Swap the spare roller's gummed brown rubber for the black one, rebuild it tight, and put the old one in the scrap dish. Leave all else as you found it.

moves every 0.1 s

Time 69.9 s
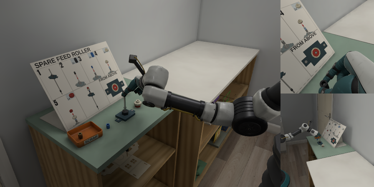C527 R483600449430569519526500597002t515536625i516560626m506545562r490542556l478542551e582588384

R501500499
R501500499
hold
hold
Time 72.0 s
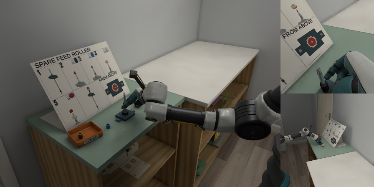C527 R483614449430569519526500597016t515525625i515569626m506544566r490541560l478541554e583590381

Rm500500504l501500503
Rm500501504r500500504l500500503
R501497499m500500502r500500502l500500502
R506490497m500500502r500500502
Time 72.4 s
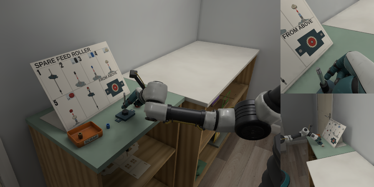C527 R484613449430569519526500597016t515525625i515568626m507544571r490540565l478540558e583590381

R511482496t500501500m500500502
R512480494m500500502l501500501
R510486491
R508497484m500500502l500499501
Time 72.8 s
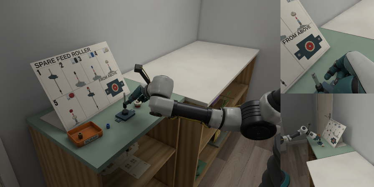C527 R488607446430569519526500597015t515526625i515568626m507544573r490540566l479540559e588591382

R504506476l500499501
R494514468m500500501
R484517466
R476519468
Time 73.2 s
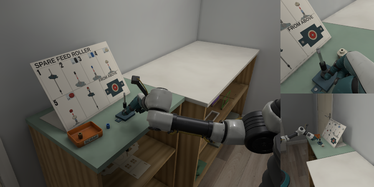C527 R484614433430569519526500597015t515526625i515568626m507544574r490540566l479539560e586594372

R473518472
R477514479
R484508486
R493503493
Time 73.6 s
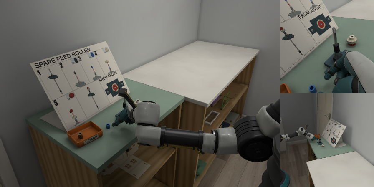C527 R475620425430569519526500597015t515526625i515568626m507544574r490540566l479539560e577593364

hold
hold
R501498499
hold
R496502500
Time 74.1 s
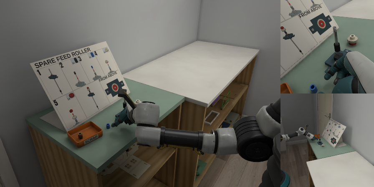C527 R475620425430569519526500597015t515526625i515568626m507544574r490540566l479539560e577593363

R489509502
R484511503
R483509504
R487505503
